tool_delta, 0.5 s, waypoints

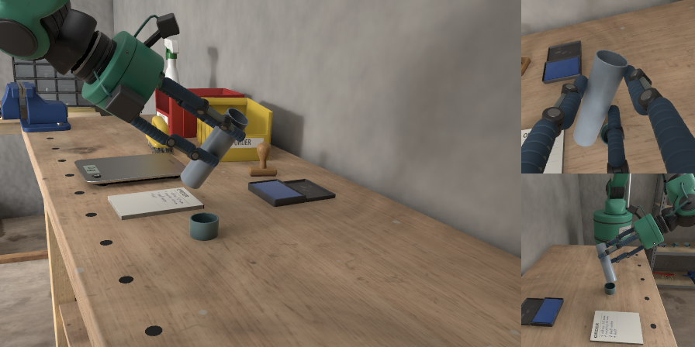R -50 161 698, 74 55 39, 65 -44 -61, 51. Camera 1201, 1 29 96, 100 -5 0

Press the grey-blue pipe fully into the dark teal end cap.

R495488483476519468491
